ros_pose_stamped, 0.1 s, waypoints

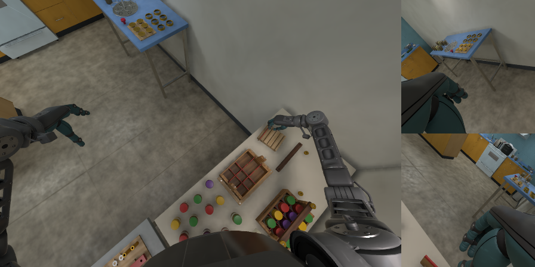R 440 -503 957, 1 2 -100, 64 77 2, 13, tips 15 33 124, 24 61 125, 7 61 126, -10 40 66. L 460 363 1290, 0 0 -100, -100 0 0, 96, tips 15 12 123, 21 -106 124, 4 -106 125, -13 -107 122. Base. Camera 213 -10 1722, 33 -6 -94, -18 -98 0
right_pose: {position: {x: 0.4404, y: -0.5030, z: 0.9566}, orientation: {x: -0.338, y: -0.941, z: -0.013, w: 0.000}}
right_gripper: {position: 0.0129}
right_thumb: {thumb_x: 0.0148, thumb_y: 0.0329, thumb_z: 0.1244}
right_index: {index_x: 0.0241, index_y: 0.0608, index_z: 0.1254}
right_middle: {middle_x: 0.0066, middle_y: 0.0608, middle_z: 0.1256}
right_ring: {ring_x: -0.0101, ring_y: 0.0399, ring_z: 0.0657}
left_pose: {position: {x: 0.4603, y: 0.3631, z: 1.2901}, orientation: {x: -0.707, y: 0.707, z: 0.000, w: 0.000}}
left_gripper: {position: 0.0960}
left_thumb: {thumb_x: 0.0151, thumb_y: 0.0120, thumb_z: 0.1231}
left_index: {index_x: 0.0211, index_y: -0.1057, index_z: 0.1242}
left_middle: {middle_x: 0.0040, middle_y: -0.1062, middle_z: 0.1253}
left_ring: {ring_x: -0.0125, ring_y: -0.1069, ring_z: 0.1215}
base: {forward: 0.0000, left: 0.0000, turn_left: 0.000}

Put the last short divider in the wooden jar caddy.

right_pose: {position: {x: 0.4625, y: -0.5232, z: 0.9052}, orientation: {x: -0.428, y: -0.904, z: -0.004, w: -0.005}}
right_gripper: {position: 0.0136}
right_thumb: {thumb_x: 0.0148, thumb_y: 0.0330, thumb_z: 0.1244}
right_index: {index_x: 0.0241, index_y: 0.0607, index_z: 0.1254}
right_ring: {ring_x: -0.0101, ring_y: 0.0403, ring_z: 0.0651}
left_pose: {position: {x: 0.4604, y: 0.3632, z: 1.2902}, orientation: {x: -0.707, y: 0.707, z: 0.000, w: 0.000}}
base: {forward: -0.0001, left: 0.0002, turn_left: 0.000}
